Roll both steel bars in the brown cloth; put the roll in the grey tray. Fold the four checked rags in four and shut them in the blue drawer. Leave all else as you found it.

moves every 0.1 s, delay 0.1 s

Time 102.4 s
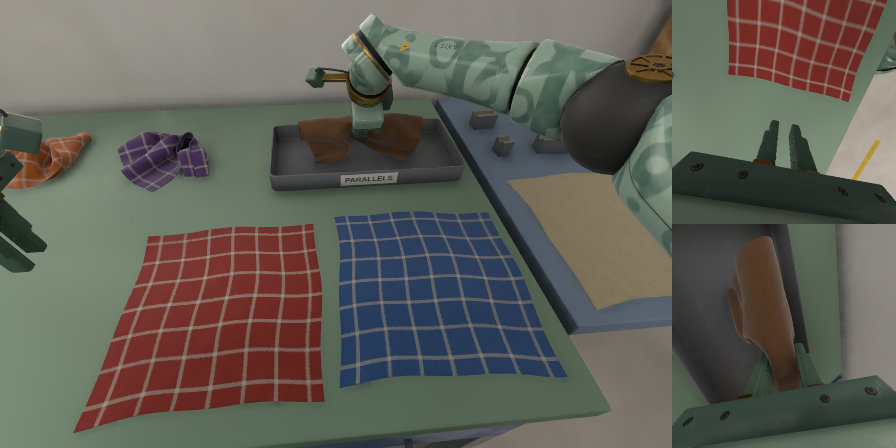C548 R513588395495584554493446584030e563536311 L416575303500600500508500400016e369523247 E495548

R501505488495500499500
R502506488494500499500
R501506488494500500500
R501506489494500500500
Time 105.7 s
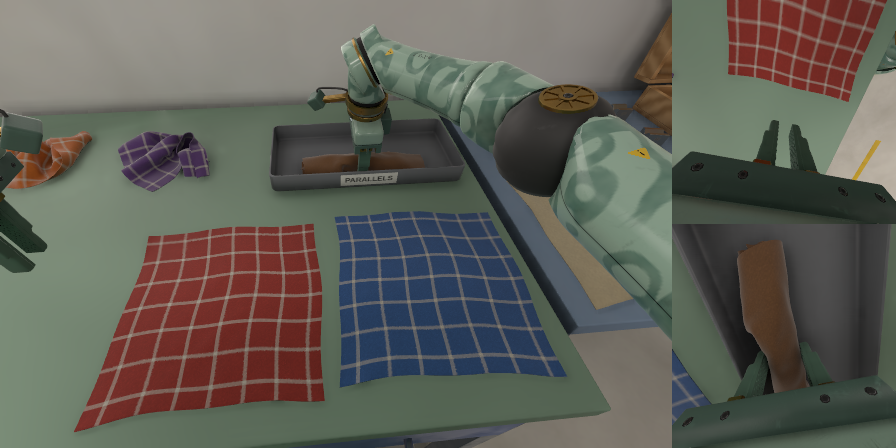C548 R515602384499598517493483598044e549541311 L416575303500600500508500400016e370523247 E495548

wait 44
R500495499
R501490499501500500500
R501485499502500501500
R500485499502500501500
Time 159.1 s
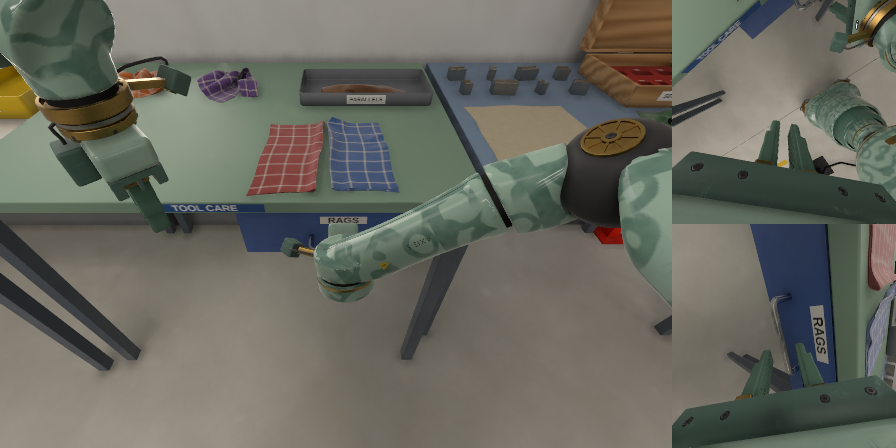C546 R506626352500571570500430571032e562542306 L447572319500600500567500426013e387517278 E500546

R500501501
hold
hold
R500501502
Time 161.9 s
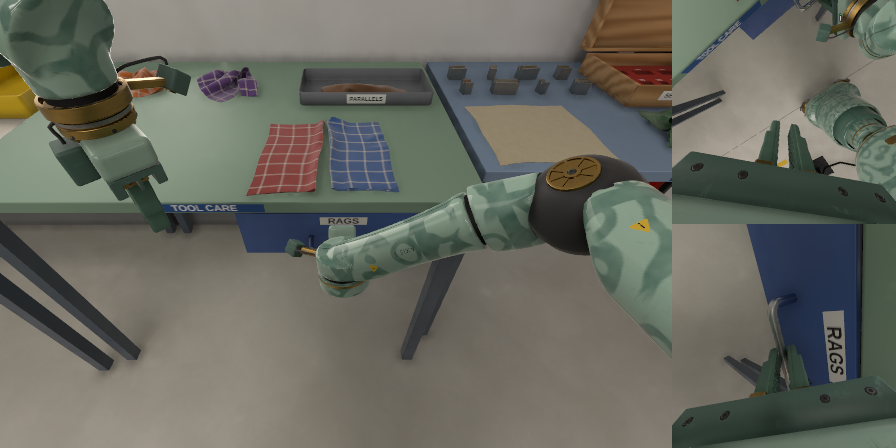C546 R505635359500571570501430571012e559551305 L447572319500600500567500426013e387517278 E500546

R500496486499500499500
R500496482499500499500
R500496477498500499500
R500496474497500500500
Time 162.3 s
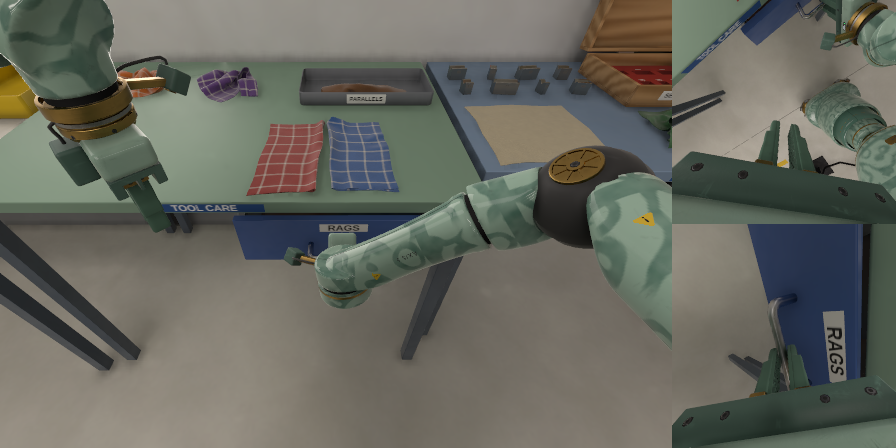C546 R505635353500572569500431572012e559548305 L447572319500600500567500426013e387517278 E500546

R500496473497500500500
R500497474498500500500
R500497474498500500500
R500497473497500499500
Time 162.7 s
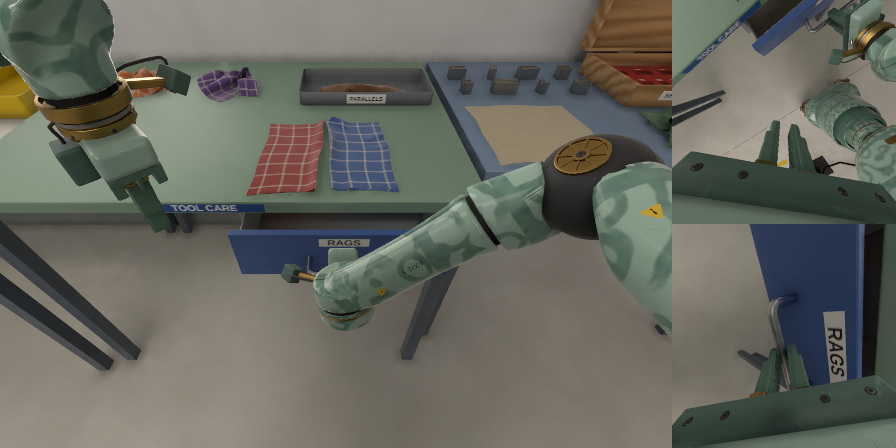C546 R505635343500575566500434575012e559546305 L447572319500600500567500426013e387517278 E500546

R500497473497500499500
R500497474497499500500
R500495473497499500500
R500496473497500500500
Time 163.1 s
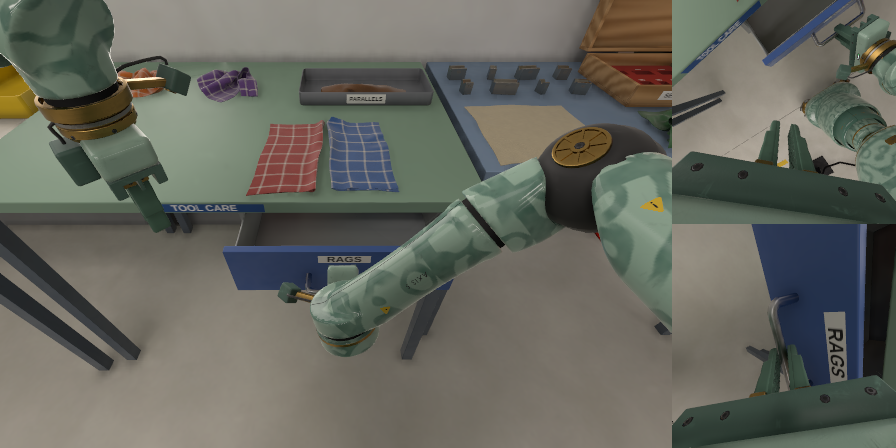C546 R505635333500578563500437578012e558543305 L447572319500600500567500426013e387517278 E500546

R500496473498500499500
R500496474498500499500
R500496473497500500500
R500496473497500500500
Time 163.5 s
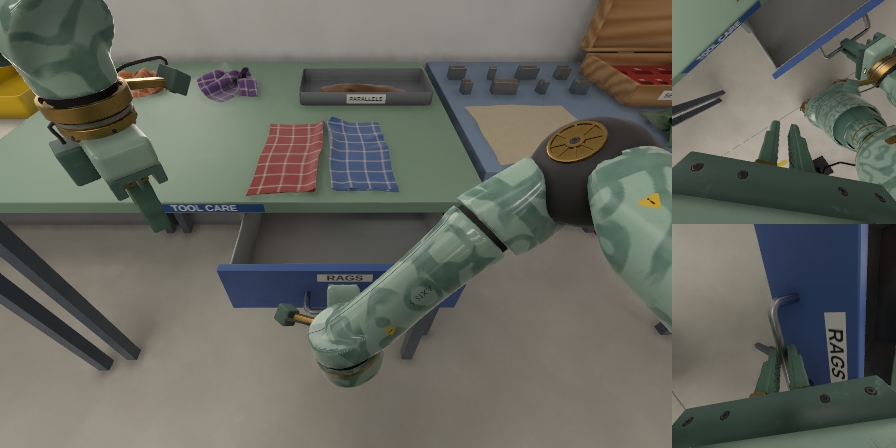C546 R505635322500580560500440580012e556542305 L447572319500600500567500426013e387517278 E500546

R500496474498499500500
R500496479498499500500
R500496484
R500496491
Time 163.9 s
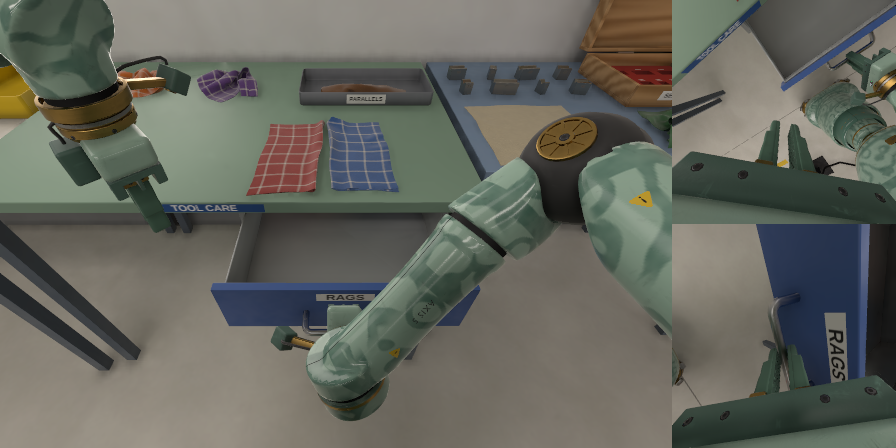C546 R506634313500582557500443582012e553541305 L447572319500600500567500426013e387517278 E500546

hold
hold
hold
R500496496
R500496493500500499500
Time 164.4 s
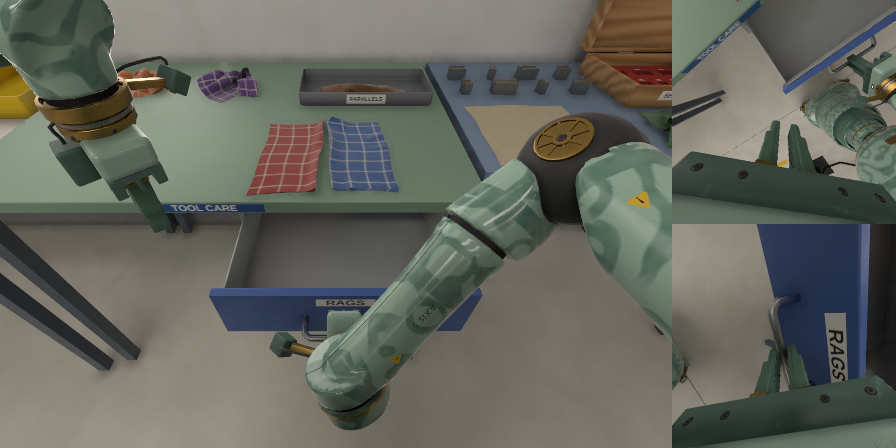C546 R506634311500583556500444583012e552541305 L447572319500600500567500426013e387517278 E500546

R500497489499500499500
R500497486
R500497485498500500500
R500497485e494498499
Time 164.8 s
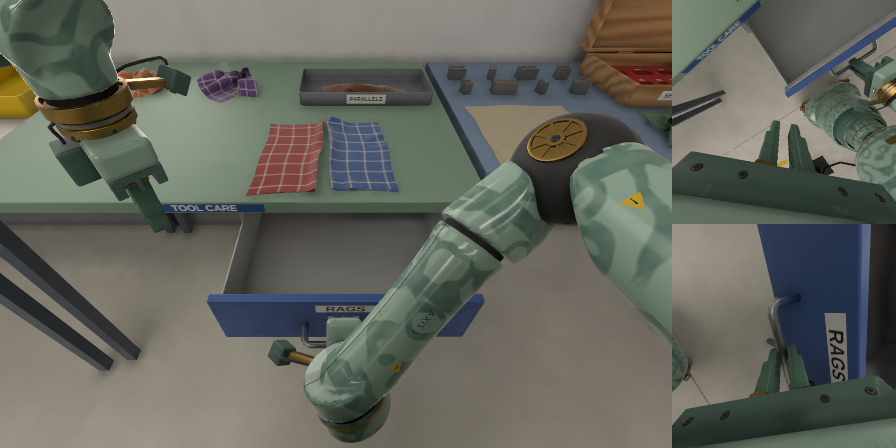C546 R506634307500583555500445583012e551541305 L447572319500600500567500426013e387517278 E500546

R500497486e493498499
R500497486499500500500e493500498
R499497486498500500500e496500499
R499497486e496500499
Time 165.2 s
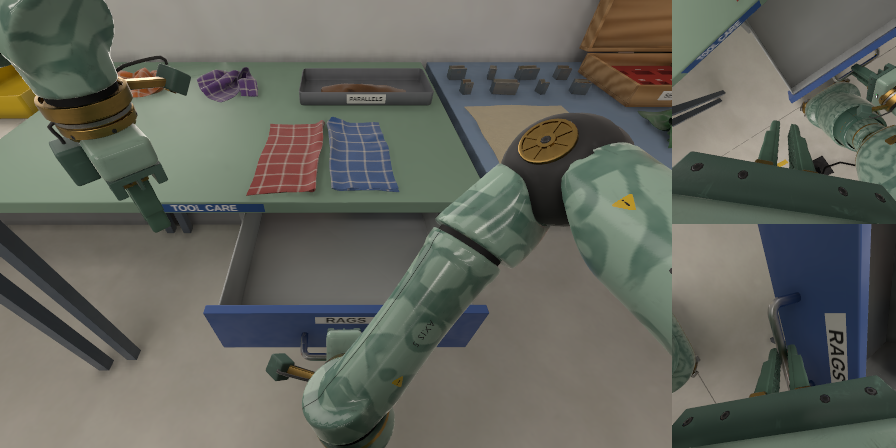C546 R506634302500584554500446584012e549541305 L447572319500600500567500426013e387517278 E500546

R499497486498499500500e495501498
R499498486e495500499
R499498486498500500500e495501499
R499498487498500500500e496501499
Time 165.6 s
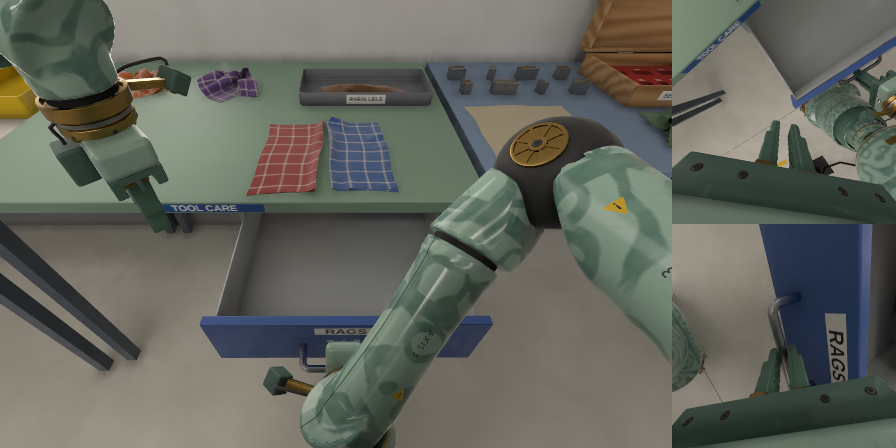C546 R506634297500585552500448585012e547541304 L447572319500600500567500426013e387517278 E500546

R499498489e496501499
R499498491499499500500e497501499
R499498494e498501499
Re499500499
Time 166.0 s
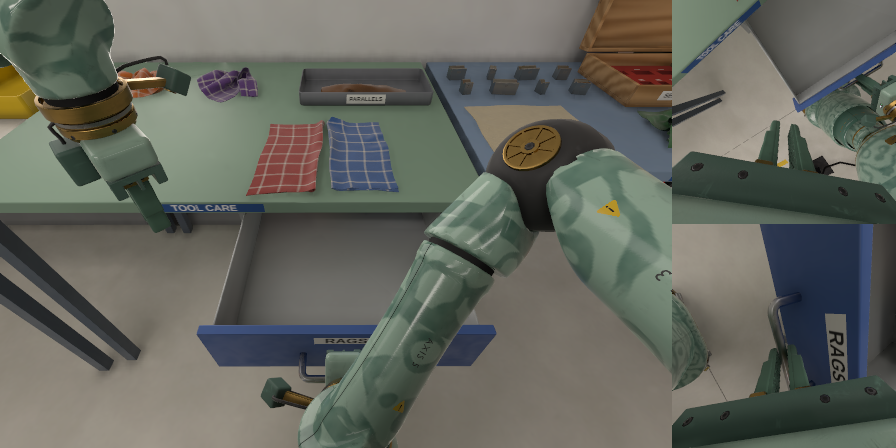C546 R506634294501586551500449586012e546542304 L447572319500600500567500426013e387517278 E500546

hold
hold
R499501499499500500514
hold
hold
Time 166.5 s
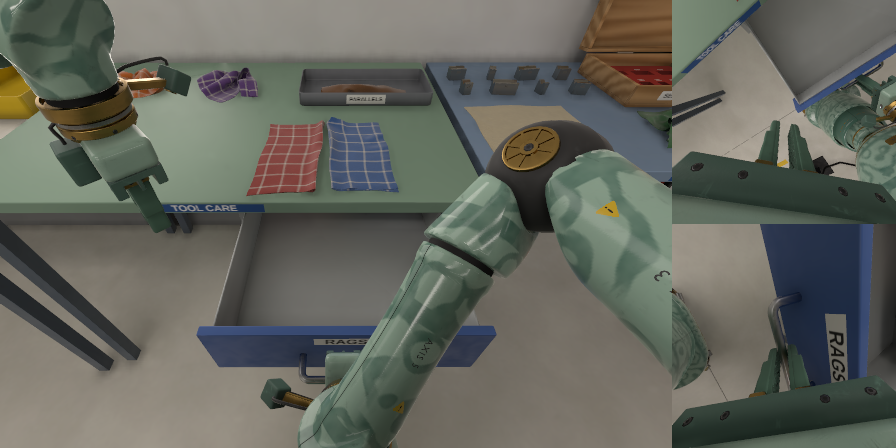C546 R505635294500586550500450586025e546542304 L447572319500600500567500426013e387517278 E500546

hold
hold
hold
R500497499498500500500
R500494498495500500500 L500499500
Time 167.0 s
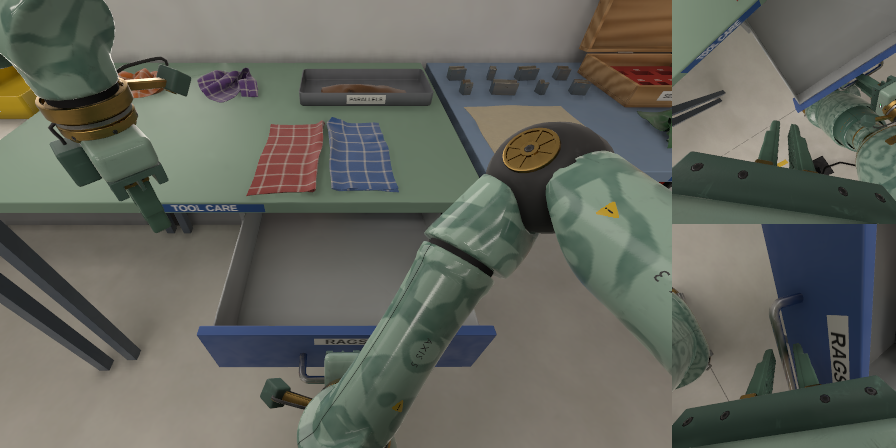C546 R505635294501587550500450587026e546543304 L447572319500600500567500426013e387517279 E500546

R501491497493500500500
R502488497491500500500 L500499501
R502482497490500500500 L500499501500502500500
R503476497490500500500 L500500501500504500500
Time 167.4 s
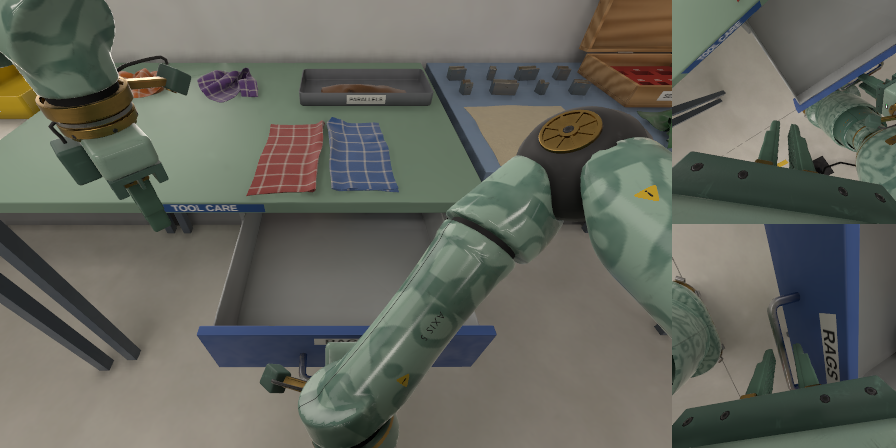C546 R506630293500592540500460592026e552540305 L447572319500600500567500426013e387517279 E500546

R505466498491500500500 L500500502500508500500
R508458499491500500500 L500499503500511500500
R511455501490500500500 L500499503500513500500
R513458503491500501500 L500499502501513499500
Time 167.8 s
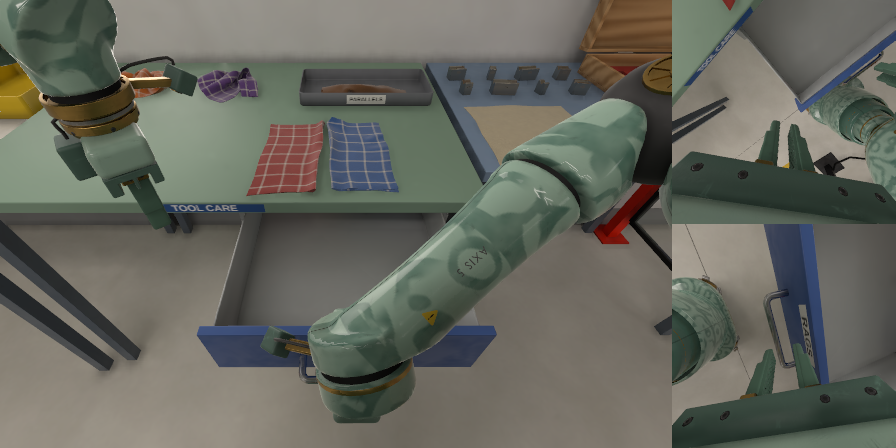C546 R508615292500596527500473596026e563530305 L447572320500600500557500418013e387517279 E500546

R518467508493499503500 L500499502501514497500
R523476514495499504500 L501499502501516496500
R526481517495500504500 L501500503502516495500
R527482517495500504500 L501500503502516495500
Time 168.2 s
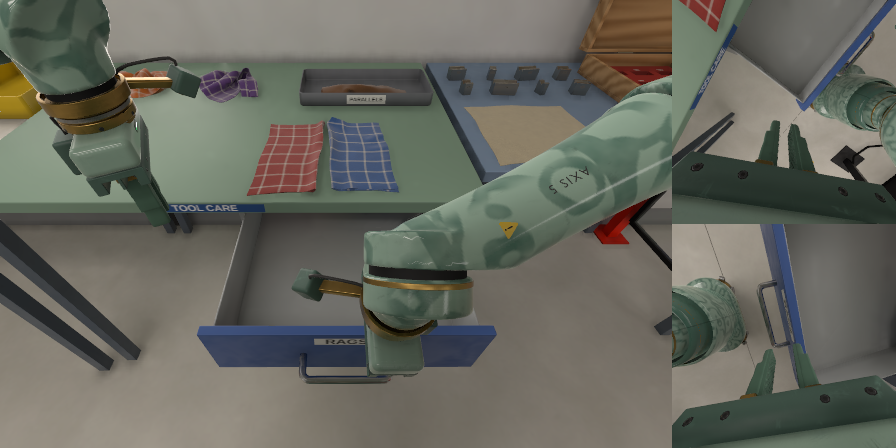C546 R516602296494598517500483598026e582522301 L447572322504600501537499407013e387517278 E500546

R526481517496499505500 L500499502501516495500
R526481516496499505500 L500499502501516494500
R526481516496500505500 L500499503502516494500
R525481517495500505500 L501500504502515495500
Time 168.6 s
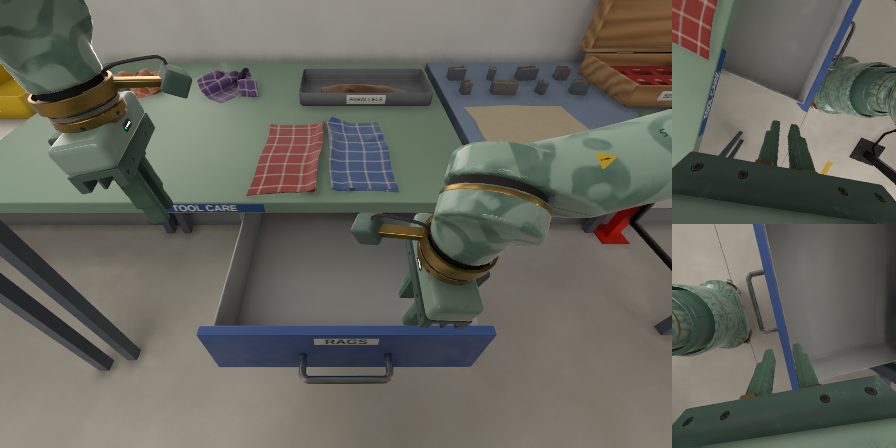C546 R527594303486598511500489599026e601520293 L447572323513599501514499401013e384519277 E500546

R525479522496499505500 L502500505501511494500
R525478527497499506500 L502499506500505493500
R524476531497500508500 L502499507500502492500
R524475532497500508500 L502500507500501491500
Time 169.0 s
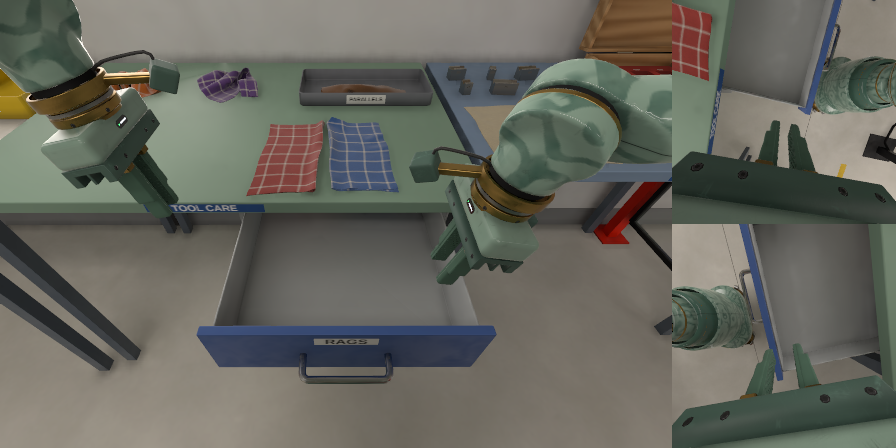C546 R537585313477597505499494600026e614520283 L448572325522597500500500400013e383522276 E500546

R524475533497500508500 L503500508501500491500
R523476531497500508500 L503500508500499492500
R518481524498500506500 L502499507500500493500
R513487517499500504500 L501499504500500495500
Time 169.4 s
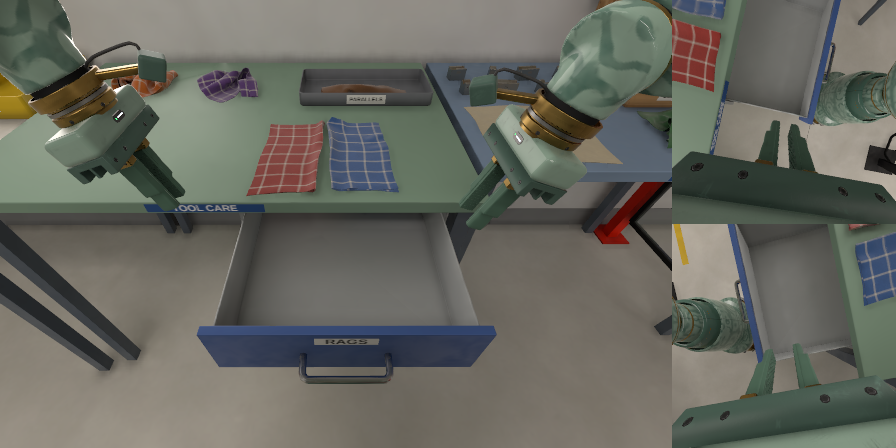C546 R547574327465594501500499600026e619522278 L449572329534594500500500400013e382525276 E500546

R506493509
L500499500
R500499500500500500500
hold
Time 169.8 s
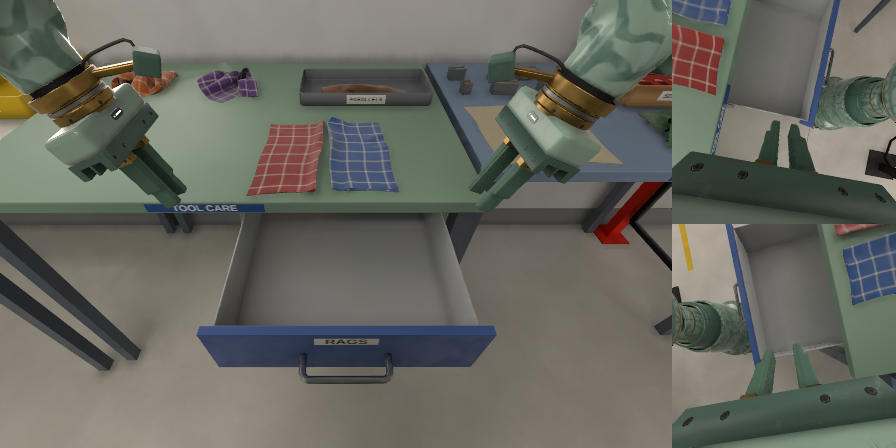C546 R550572331463593500500500600026e619522278 L449572330537593500500500400013e381526275 E500546

R500500499
hold
B501500500
B504500500
B507500500
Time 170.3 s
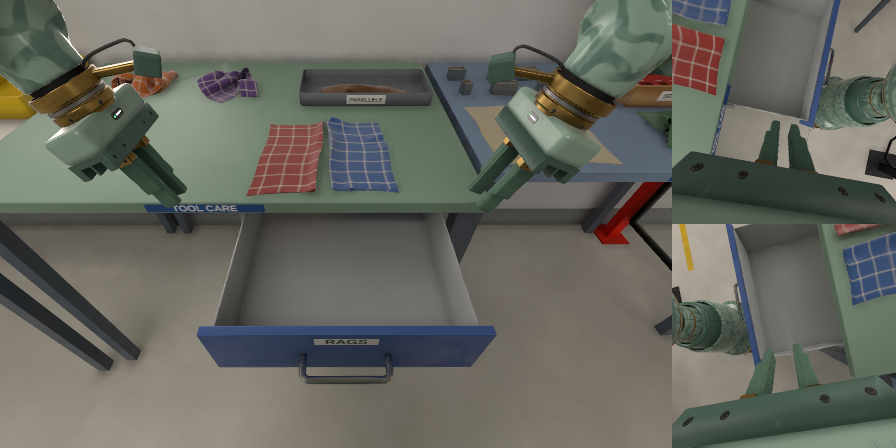C546 R550572331462593500500500600026e619522278 L449572330537593500500500400013e381526276 E500546

B510500500
B513499500
B516499500
L501500500 B518500500
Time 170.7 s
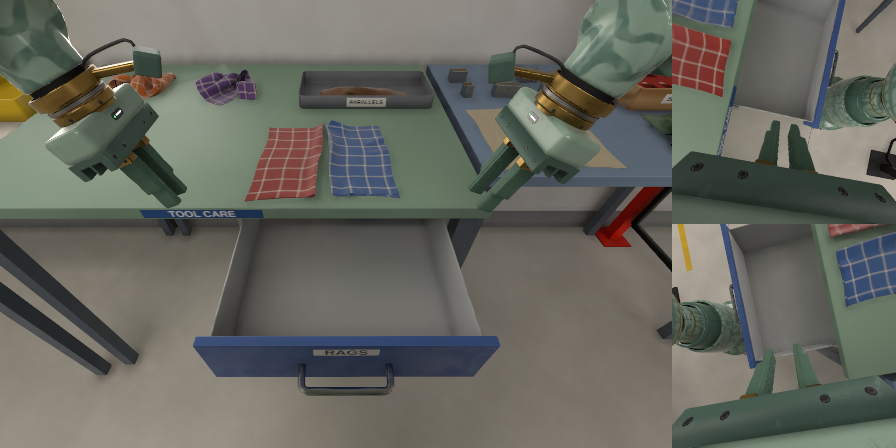C546 R550572331462593500500500600026e619522278 L449572330537593500500500400013e381526275 E500546

B519500500
B521499500
B523499499
B524499499
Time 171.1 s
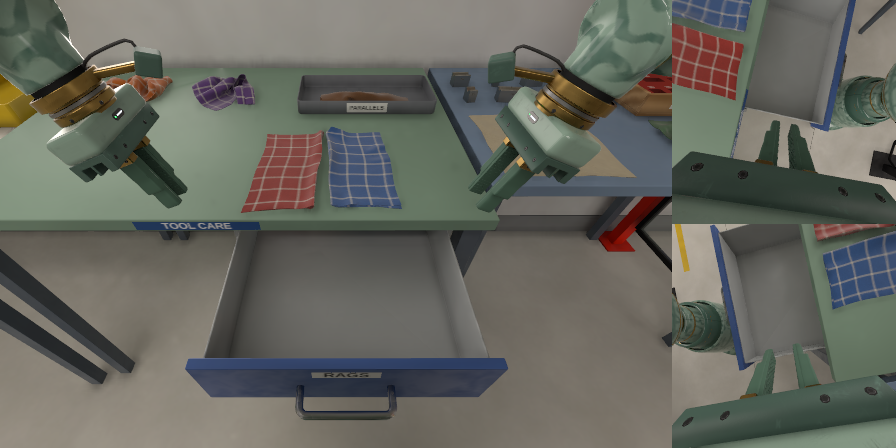C546 R550572331462593500500500600026e619522277 L450572330537593500500500400013e381526275 E500546

B524499500
B524499500
B524500500
B523500500
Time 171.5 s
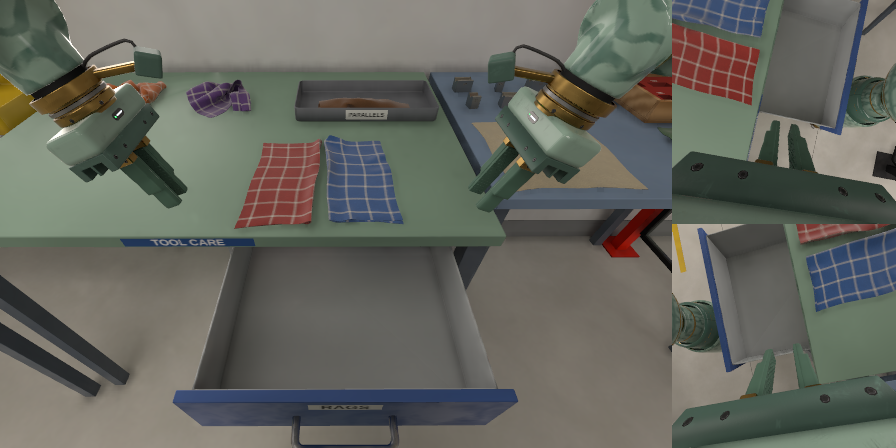C546 R550572331462593500500500600026e619522277 L450572330537593500500500400013e381526274 E500546

B522499500
B521499500
B519499500
B517499500
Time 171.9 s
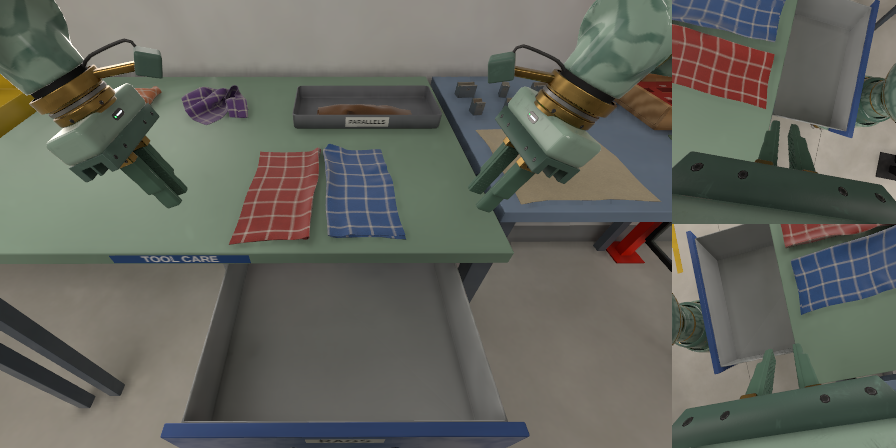C546 R550572331462593500500500600026e619522277 L449572330537593500500500400013e381526275 E500546

B515500500
B512500499
B509500499
B506500500
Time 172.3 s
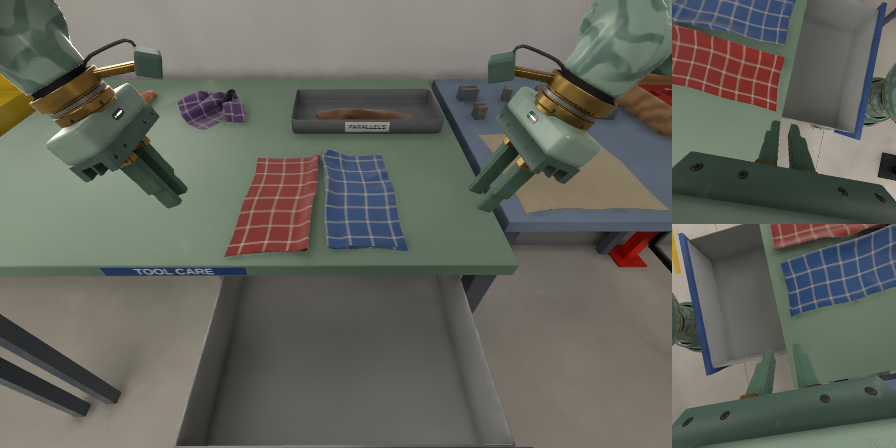C546 R550572330462593500500500600026e619522278 L450572330537593500500500400013e381526275 E500546

hold
hold
hold
hold
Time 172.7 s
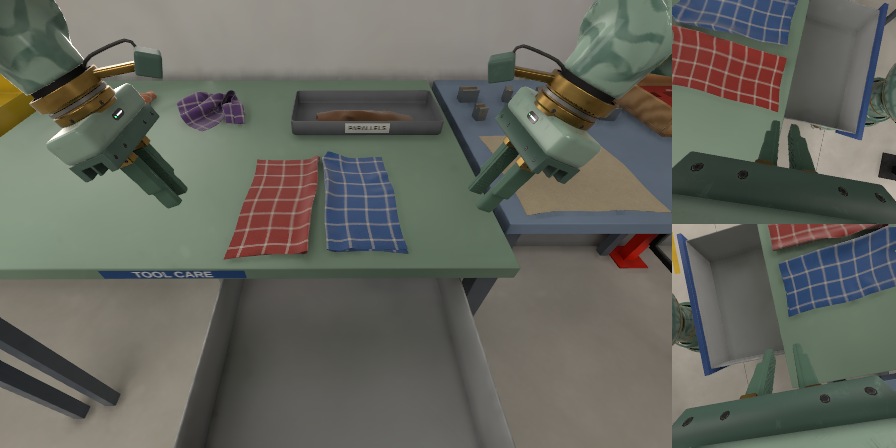C546 R550572331462593500500500600026e619522278 L450572330537593500500500400013e381526276 E500546

hold
R496503506500500499522 L508503506500500499534
R492506513 L518506513500500498500
R489510522500499498500 L527509522500499496500
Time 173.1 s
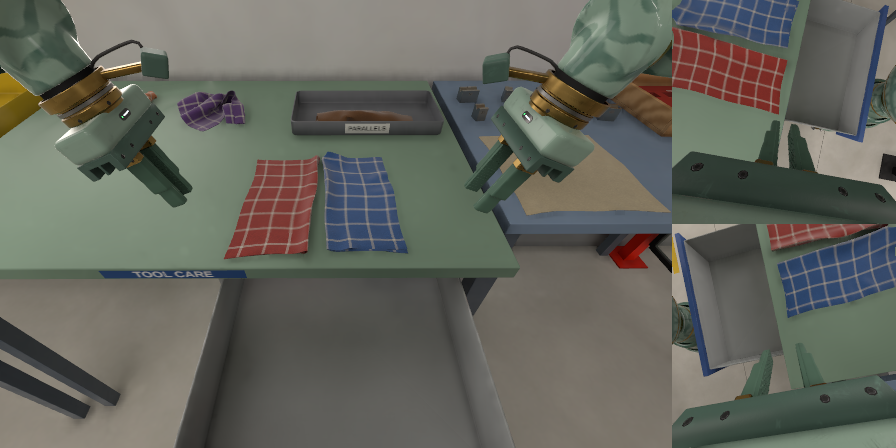C546 R549573333463593500500500600047e618522280 L452573332538593500500500400027e382526277 E500546

R486512527500499497500 L534511527500499495500
R484513529500500496500 L536513529501499495500
R484513529501500496500 L537513529501499495500
R484513528501499497500 L537512529501499494500
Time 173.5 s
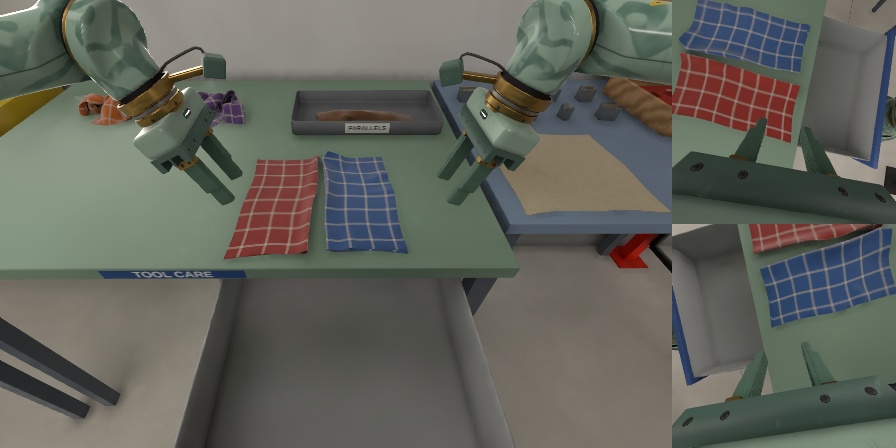C546 R543578344467595499499501600048e608522288 L466578343544590500501499400047e392529287 E500546

R484513528501499497500 L537512529501499494500
R484512529501500497500 L537512529501499495500
R484512529500500497500 L537513529501499495500
R484513528500499496500 L537513529502499495500
